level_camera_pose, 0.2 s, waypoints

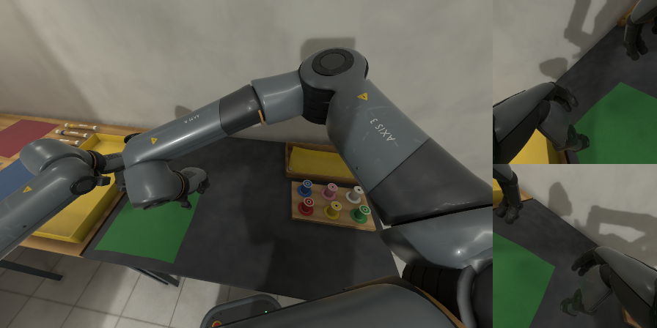R -154 459 290, 1 100 0, 29 -1 96, 60, tips 17 9 124, 27 85 124, 6 85 125, -13 40 67. L -340 456 340, 0 100 -1, -29 0 -96, 59, tips 17 -9 124, 27 -85 125, 6 -85 124, -13 -40 67. Base. Head -12 48. Camera 553, 0 74 67, 100 0 0
R461615323501600500529499596060t500500500i500500500m500500500r500500500 L415614335500600499471500404059t500500500i500500500m500500500r500500500 B500500500 E500500

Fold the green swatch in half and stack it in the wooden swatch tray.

R462615323500600500529499596059 B500500548
